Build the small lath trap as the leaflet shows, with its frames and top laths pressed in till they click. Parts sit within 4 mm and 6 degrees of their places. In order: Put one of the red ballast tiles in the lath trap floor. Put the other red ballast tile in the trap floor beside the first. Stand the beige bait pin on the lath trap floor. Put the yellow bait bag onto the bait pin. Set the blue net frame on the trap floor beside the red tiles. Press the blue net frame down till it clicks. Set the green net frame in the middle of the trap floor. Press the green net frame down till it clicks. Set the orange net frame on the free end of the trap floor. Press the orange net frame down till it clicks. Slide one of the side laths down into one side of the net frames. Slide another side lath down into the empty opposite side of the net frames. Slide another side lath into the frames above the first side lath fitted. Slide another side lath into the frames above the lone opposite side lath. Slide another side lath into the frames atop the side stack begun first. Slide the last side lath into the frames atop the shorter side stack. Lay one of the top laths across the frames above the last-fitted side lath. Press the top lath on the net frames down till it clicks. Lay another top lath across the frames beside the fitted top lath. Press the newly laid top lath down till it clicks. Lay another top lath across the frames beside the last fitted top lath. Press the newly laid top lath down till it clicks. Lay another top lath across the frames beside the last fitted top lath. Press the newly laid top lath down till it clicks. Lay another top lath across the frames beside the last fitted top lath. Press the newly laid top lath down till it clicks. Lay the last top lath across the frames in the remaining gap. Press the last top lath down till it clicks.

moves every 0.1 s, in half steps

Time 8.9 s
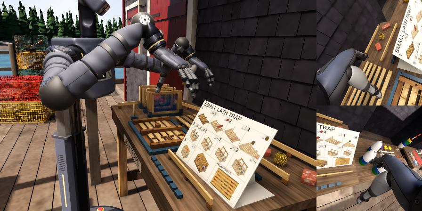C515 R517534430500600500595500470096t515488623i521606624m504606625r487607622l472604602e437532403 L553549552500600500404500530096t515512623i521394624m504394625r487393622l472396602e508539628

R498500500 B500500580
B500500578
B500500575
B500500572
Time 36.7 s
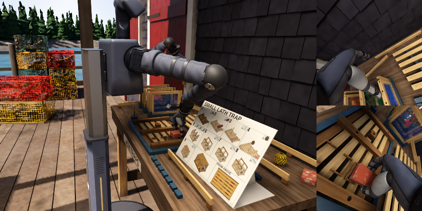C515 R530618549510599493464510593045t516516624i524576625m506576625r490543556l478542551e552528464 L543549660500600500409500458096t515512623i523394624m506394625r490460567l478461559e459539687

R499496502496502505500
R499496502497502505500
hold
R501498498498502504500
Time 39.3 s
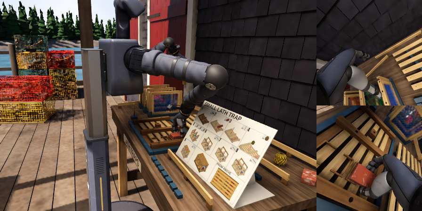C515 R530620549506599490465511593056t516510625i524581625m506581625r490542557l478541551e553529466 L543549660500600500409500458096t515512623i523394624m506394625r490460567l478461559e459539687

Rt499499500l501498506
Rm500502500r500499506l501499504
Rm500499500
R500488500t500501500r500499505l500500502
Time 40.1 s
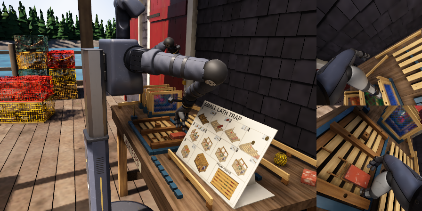C515 R534609549505599490473511596062t515508624i524585625m506585625r490540566l478540558e552524462 L543549660500600500409500458096t515512623i523394624m506394625r490460567l478461559e459539687

R547444502499532502500
R552444502499534502500l501499501
R552444502501534503500
R552446502502534501500
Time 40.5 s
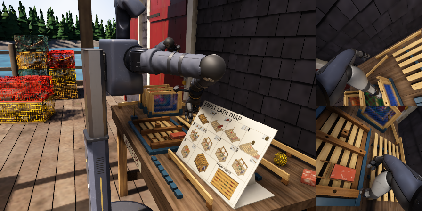C515 R545597550500599490498510599063t515508624i524586625m506586625r490540566l479539560e548519457 L543549660500600500409500458096t515512623i523394624m506394625r490460567l478461559e459539687

R552446502500534500500e491476491
R551444504499534502500
R551444504500534500500
R552446502500534500500
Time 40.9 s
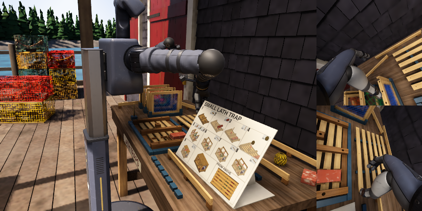C515 R556584550497599490524510597063t515508624i524586625m506586625r490540566l479539560e546515455 L543549660500600500409500458096t515512623i523394624m506394625r490460567l478461559e459539687

R552444502500534500500
R547448502499530502500
R539458502500524500500
R526472501500518500500
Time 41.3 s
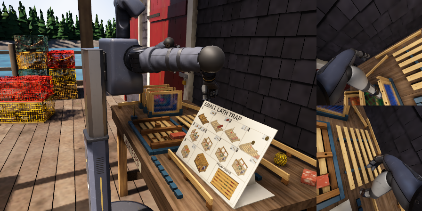C515 R566574551494599491543510589063t515508624i524586625m506586625r490540566l479539560e546511455 L543549660500600500409500458096t515512623i523394624m506394625r490460567l478461559e459539687

R513488500
hold
hold
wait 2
B500500502
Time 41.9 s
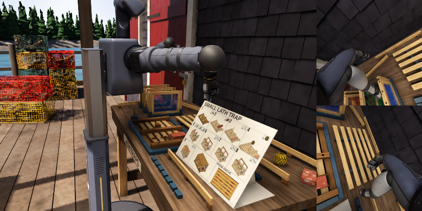C515 R567573551494599491545511589063t515508624i524586625m506586625r490540566l479539560e546511455 L543549660500600500409500458096t515512623i523394624m506394625r490460567l478461559e459539687

B499500508
B498500517
B497500527
R498498504 L496500503 B496500536
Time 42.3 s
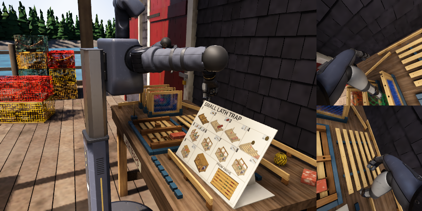C515 R566573558495599491540511591063t515508624i524586625m506586625r490540566l479539560e550511459 L536549665500600500412500453096t515512623i523394624m506394625r490460567l478461559e452539687

B494500544
L496500503 B493500552
R497500501 B493500559
B493500565
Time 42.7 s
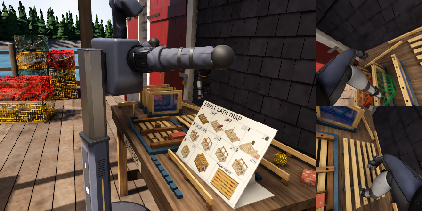C515 R560573577496599490524511596063t515508624i524586625m506586625r490540566l479539560e560511476 L512549678500600500421500439096t515512623i523394624m506394625r490460567l478461559e428539685

B492499570
L499500502 B491499574
B490499576
R497498500 B490499578
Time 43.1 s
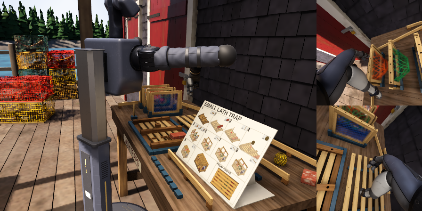C515 R548574601499599489501511599063t515508624i524586625m506586625r490540566l479539560e571511502 L478549689500600500437500422096t515512623i523394624m506394625r490460567l478461559e395539677

B490499580
B491499580
B491499578
B491499575
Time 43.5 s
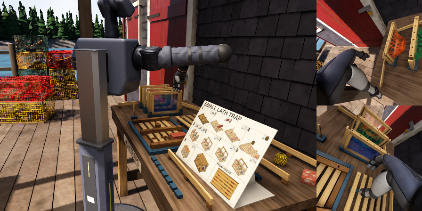C515 R529573623501599489477511597063t515508624i524586625m506586625r490540566l479539560e576511533 L440549691500600500458500409096t515512623i523394624m506394625r490460567l478461559e363539659

B491499571
B492499566
B493499561
R502500499 B494499554
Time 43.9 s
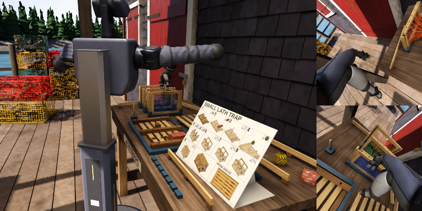C515 R510573636504599490458511590063t515508624i524586625m506586625r490540566l479539560e574511559 L409549685501600500476500403096t515512623i523394624m506394625r490460567l478461559e339539638

B494499547
R502500500 B495500539
L504498499 B496500530
R504500497 B498500521
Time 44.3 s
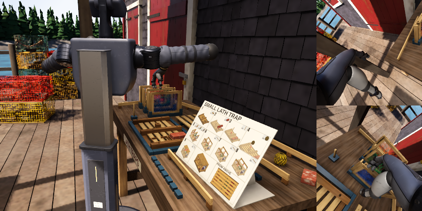C515 R499573642505599490449511585063t515508624i524586625m506586625r490540566l479539560e570511573 L393549680501600500487500401096t515512623i523394624m506394625r490460567l478461559e328539623

B499500513
L504500502 B498500503
B490500492
B478500479
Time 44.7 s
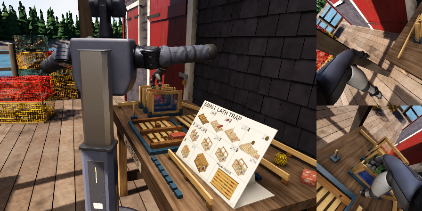C515 R499574640505599490448511585063t515508624i524586625m506586625r490540566l479539560e569511573 L393550678500600499488499401096t515512623i523394624m506394625r490460567l478461559e326539620

R501496490 B466501466
L502492486 B455502454
R504494487 B446503448
R503498493 B440503444
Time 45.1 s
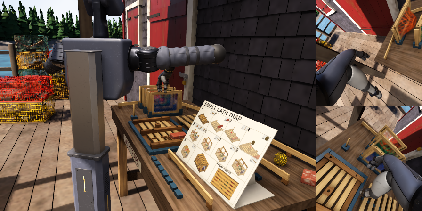C515 R509573608503599490461511591063t515508624i524586625m506586625r490540566l479539560e570511537 L410549660500600500474500404096t515512623i523394624m506394625r490460567l478461559e334539614

L500500498 B438503442
B438503442
B441503445
B447503451
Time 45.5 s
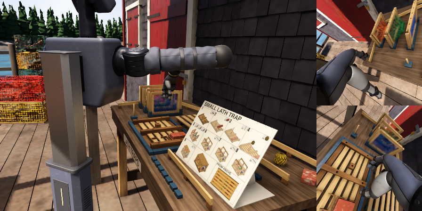C515 R515573568501599490477510597063t515508624i524586625m506586625r490540566l479539560e562511487 L426549636500600500458500409096t515512623i523394624m506394625r490460567l478461559e344539604

B456502459
B466502469
L498504510 B477501480
R499502510 B491501492
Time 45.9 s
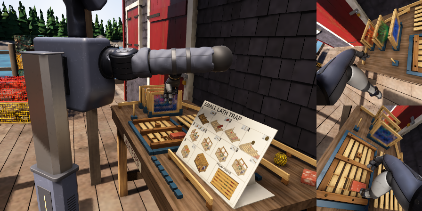C515 R515573547500599490486510598063t515508624i524586625m506586625r490540566l479539560e554511458 L432549623500600500450500413096t515512623i523394624m506394625r490460567l478461559e349539597

L498504508 B505501494
B518500483
B531500467
R509504504 L512504504 B543499454
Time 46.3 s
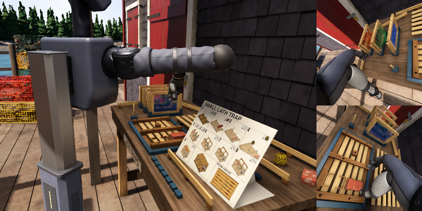C515 R523573549500599489492511599063t515508624i524586625m506586625r490540566l479539560e556511458 L445549630501600500445500417096t515512623i523394624m506394625r490460567l478461559e358539606

B552498444
R508504502 B558497438
B561497436
L502498499 B560497437
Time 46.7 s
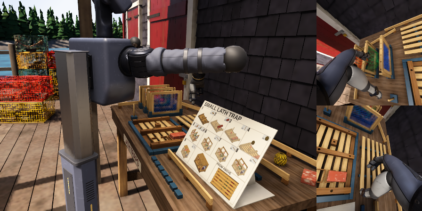C515 R550573549498599489510511599063t515508624i524586625m506586625r490540566l479539560e564511453 L489549643500600500430500428096t515512623i523394624m506394625r490460567l478461559e396539634

B557497440
B550497446
B541498456
B530499469
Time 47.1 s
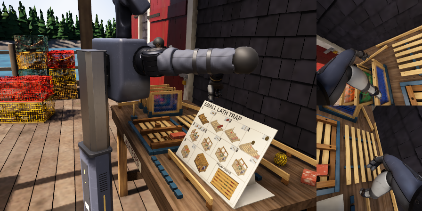C515 R572574545496599490525511596063t515508624i524586625m506586625r490540566l479539560e571511447 L526549647500600499420499440096t515512623i523394624m506394625r490460567l478461559e435539654

L490496497 B517499483
R490496500 L486496499
hold
hold
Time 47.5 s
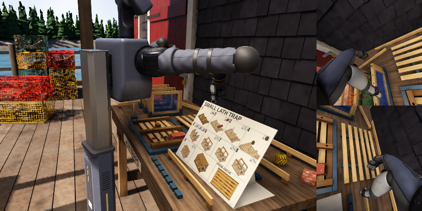C515 R573573544496599490527511596063t515508624i524586625m506586625r490540566l479539560e572511446 L529549647500600500419500442096t515512623i523394624m506394625r490460567l478461559e442539657

L500500500
hold
hold
hold
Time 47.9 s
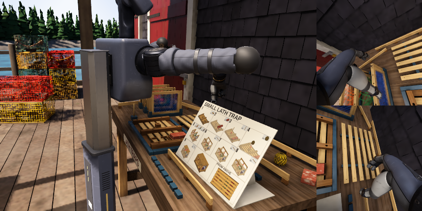C515 R574574544496599490527511596063t515508624i524586625m506586625r490540566l479539560e572511446 L529549647500600500419500441096t515512623i523394624m506394625r490460567l478461559e441539657

hold
R510504483500510500500 B500500500
R529514467500522500500
R541522453502530501500
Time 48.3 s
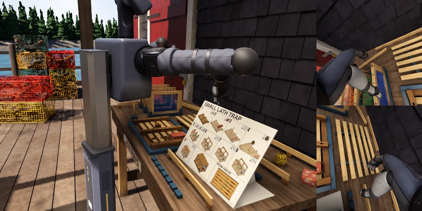C515 R577575540495599491537511592063t515508624i524586625m506586625r490540566l479539560e570512443 L529549647500600500419500441096t515512623i523394624m506394625r490460567l478461559e441539657

R549524447502534501500
R553524444502536501500
R552524446501536498500
R552524446501534498500
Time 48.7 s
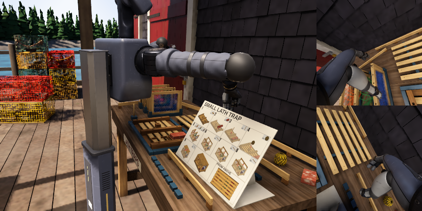C515 R589581527492600494561510579063t515508624i524586625m506586625r490540566l479539560e564516434 L529549647500600500419500441096t515512623i523394624m506394625r490460567l478461559e442539657

R553526447502534501500
R554526446502536501500
R554526446501536498500
R554524446501536498500
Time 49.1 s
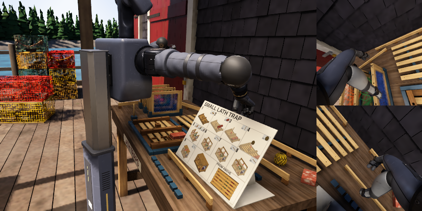C515 R601587516491600498580509560063t515508624i524586625m506586625r490540566l479539560e559518428 L529549647500600500419500441096t515512623i523394624m506394625r490460567l478461559e442539657

R552524446501534498500
R552526446501534498500
R553526447501536498500
R554526446501536498500
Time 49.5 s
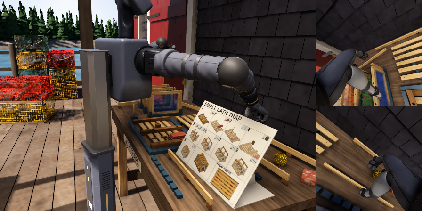C515 R612593504491600502593508536063t515508624i524586625m506586625r490540566l479539560e557519426 L529549647500600500419500441096t515512623i523394624m506394625r490460567l478461559e442539657

R554526446501534498500
R552526446500534500500
R552526446501536498500
R553526447501536498500
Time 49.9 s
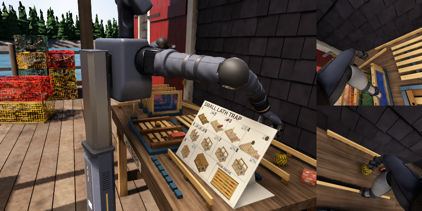C515 R624599491493600505599507510063t515508624i524586625m506586625r490540566l479539560e557520426 L529549647500600500419500441096t515512623i523394624m506394625r490460567l478461559e442539657

R553526447501536498500e513498512
R553526447501536498500e517498515
R553526447501534498500e518498516
R552528446501534498500
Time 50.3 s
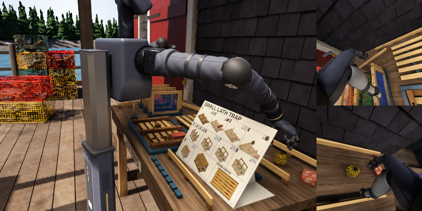C515 R636604480495600508598507484063t515508624i524586625m506586625r490540566l479539560e560520430 L529549647500600500419500441096t515512623i523394624m506394625r490460567l478461559e441539657

R554528446500536497500
R552530446500536497500
R552530446500536497500
R552530446500534497500
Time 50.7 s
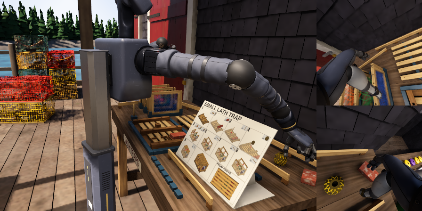C515 R648611468499600509590505457063t515508624i524586625m506586625r490540566l479539560e565522436 L529549647500600500419500441096t515512623i523394624m506394625r490460567l478461559e441539657

R551532450501534498500
R543532457501528498500
R532528469498520499500
R516516482498512499500
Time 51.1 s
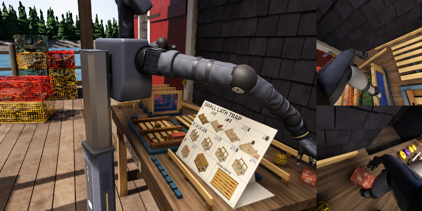C515 R656618459501600510581505441063t515508624i524586625m506586625r490540566l479539560e571526444 L529549647500600500419500441096t515512623i523394624m506394625r490460567l478461559e441539657

R504504495
hold
hold
R500520500
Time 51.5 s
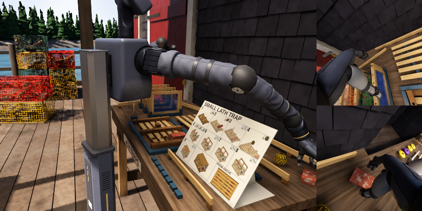C515 R657618459502600510580505440063t515508624i524586625m506586625r490540566l479539560e571527445 L529549647500600500419500441096t515512623i523394624m506394625r490460567l478461559e441539657

R501540498e511516523
R503544500e510516527
R502534501
R498518499
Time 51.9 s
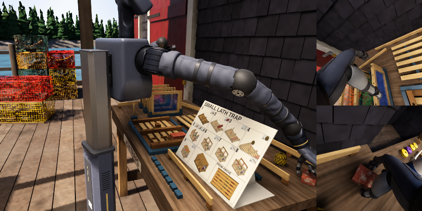C515 R657627459501600510580505441063t515508624i524586625m506586625r490540566l479539560e573531450 L529549647500600500419500441096t515512623i523394624m506394625r490460567l478461559e441539657

R498504499
hold
Rt500504500i500495500m500496500
Rt500505500i500494500m500495500
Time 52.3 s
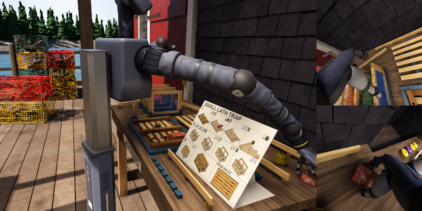C515 R657627459501600510580505440059t515510625i524583625m506584625r490540566l479539560e573531450 L529549647500600500419500441096t515512623i523394624m506394625r490460567l478461559e441539657

Rm500495500
Rt500504500i500495500m500495500
Rt500504500i500495500m500495500
Rt500504500i500495500m500495500
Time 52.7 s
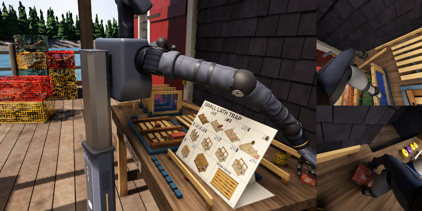C515 R657627459501600509580505440048t515514625i524577625m506578625r490540566l479539560e573531450 L529549647500600500419500441096t515512623i523394624m506394625r490460567l478461559e441539657

Rt500504500i499500500m500495500
Ri499499500m500499500
Rt501512498i499495499m500496499r500500498l500500498
Rt501520497i500491499m500493498r500500497
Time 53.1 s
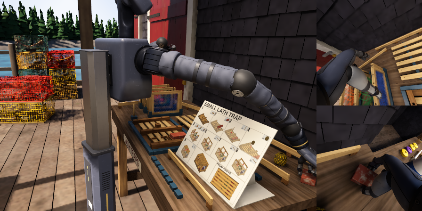C515 R657627459501600509580505440046t515516624i523577625m506577625r490540565l479539559e573531450 L529549647500600500419500441096t515512623i523394624m506394625r490460567l478461559e441539657

R500500500t501520496i500490498m500491497l501500497
Rt501521496i499488498m499489497r500500497
Rr500500497l501501497
Rr500500497
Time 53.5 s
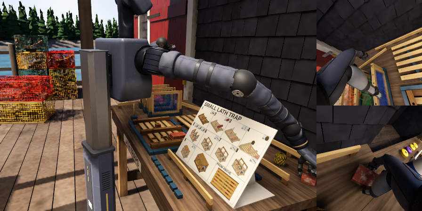C515 R657627459501600509580505440045t515516624i523576625m506576625r490540561l479540555e573531450 L529549647500600500419500441096t515512623i523394624m506394625r490460567l478461559e441539657

Rr500500497l500500498
R500494500r500500497l500500498
R500472500
R499444502r500501498l500501498
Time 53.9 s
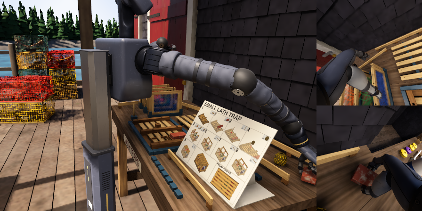C515 R657623459501600509580505440045t515516624i523576625m506576625r490540558l479540553e573530449 L529549647500600500419500441096t515512623i523394624m506394625r490460567l478461559e441539657

R490430510500494500500
R479428522500488500500
R461442543500478500500r499501499l500501499
R443458565500468500500
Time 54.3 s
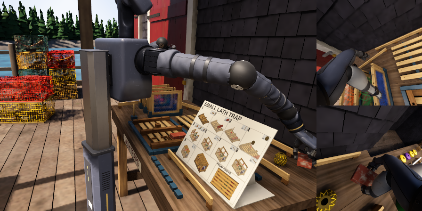C515 R651610466500600509587504451045t515516624i523576625m506576625r490541557l478541551e568523439 L529549647500600500419500441096t515512623i523394624m506394625r490460567l478461559e441539657

R435466576500464500500
R435470576502462501500r500502499
R435472576502462501500
R435474576502462501500
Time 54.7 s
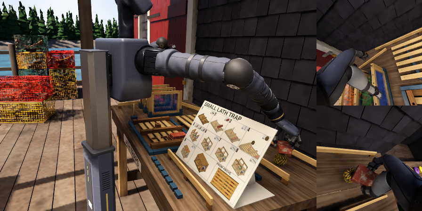C515 R636603483498600509597504478045t515516624i523576625m506576625r490543556l478542551e562520432 L529549647500600500419500441096t515512623i523394624m506394625r490460567l478461559e441539657

R435474576500462500500
R436476575500462500500e496492492
R436476575500464503500e500492497
R435476576500464503500e503494500
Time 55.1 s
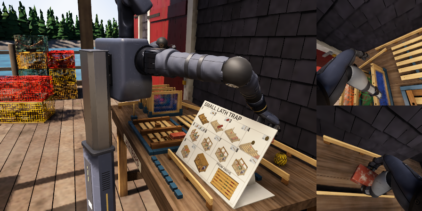C515 R622598500495600508600505506045t515516624i523576625m506576625r490543556l478542551e560519430 L529549647500600500419500441096t515512623i523394624m506394625r490460567l478461559e441539657

R433478575502462501500e505496504
R435476576500462500500
R435476576500464500500
R435476576502464501500
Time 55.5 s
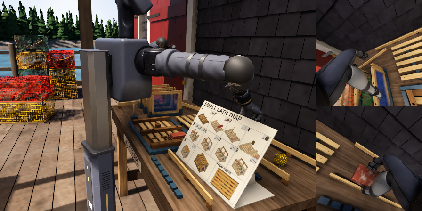C515 R607593516493600506594504534045t515516624i523576625m506576625r490543556l478542551e562518432 L529549647500600500419500441096t515512623i523394624m506394625r490460567l478461559e442539657

R436478575502462501500
R436478575500462500500
R434478573500464500500e526488536 Le500500500
R435476576502464501500
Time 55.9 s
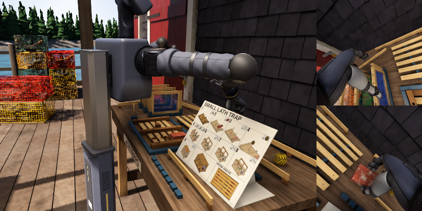C515 R593589533492600504581504559045t515516624i523576625m506576625r490543556l478542551e567517438 L529549647500600500419500441096t515512623i523394624m506394625r490460567l478461559e442539657

R435476576502462501500
R435476576499462502500
R437476573499464502500
R438478571500466500500e529482563
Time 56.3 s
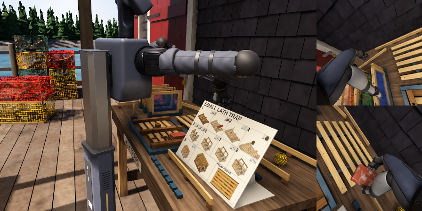C515 R579584550490600501561505579045t515516624i523576625m506576625r490543556l478542551e574515450 L529549647500600500419500441096t515512623i523394624m506394625r490460567l478461559e442539657

R444480563502468501500e523482556
R451482554502474501500e518486550
R462486542500480500500e514490542
R472490532500484500500e510492534
